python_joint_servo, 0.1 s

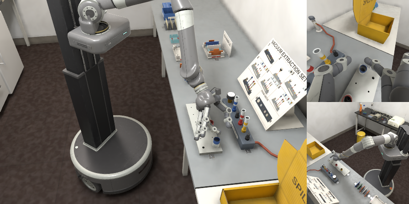R joints -32 69 -38 99 26 -28 130, 800 -83 128, 75 -35 -56, -41 -91 2, 37, tips 0 -31 176, 30 125 157, 0 29 178, -30 122 159. Torso joints 909. Base. Camera 1005 -917 1006, -42 62 -67, 84 54 -3
arm.servo_j([-0.551, 1.208, -0.659, 1.733, 0.453, -0.481, 2.265])
arm.gripper.move(0.037)
arm.move_thumb(0.000, -0.031, 0.176)
arm.move_index(0.030, 0.125, 0.157)
arm.move_middle(0.000, 0.029, 0.178)
arm.move_ring(-0.030, 0.122, 0.159)
torso.move(0.909)
base.move(0.000, 0.000, 0.000)

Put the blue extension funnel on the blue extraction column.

arm.servo_j([-0.501, 1.242, -0.627, 1.747, 0.428, -0.565, 2.309])
arm.move_index(0.030, 0.124, 0.157)
arm.move_ring(-0.030, 0.125, 0.157)
